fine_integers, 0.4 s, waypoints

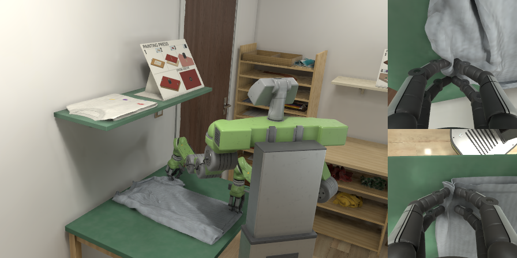R 349 -2 817, 1 0 -100, -73 68 -1, 6, tips 18 -10 148, 18 11 147, -18 10 147, -18 -22 147. L 754 264 823, 29 10 -95, -32 95 0, 2, tips 18 7 148, 18 -11 148, -18 -8 147, -18 6 148. Base. Camera -1273 665 1854, 92 -23 -33, -23 -97 5
34914,-185,81681,-12534,28756,-54,577,1816,-1031,14763,1842,1147,14659,-1842,1028,14662,-1842,-2236,14681,75416,26385,82336,-4586,27914,771,249,1816,740,14824,1842,-1109,14813,-1842,-808,14746,-1842,572,14775,0,0,0

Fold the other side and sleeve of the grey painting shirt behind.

34720,-139,81481,-12524,28807,-64,0,1827,-972,14600,1842,370,14689,-1842,287,14680,-1842,-2084,14627,75462,26306,82249,-4590,27916,753,21,1813,-930,14006,1842,1131,13665,-1842,1260,13696,-1842,-1574,13612,-6,8,-5
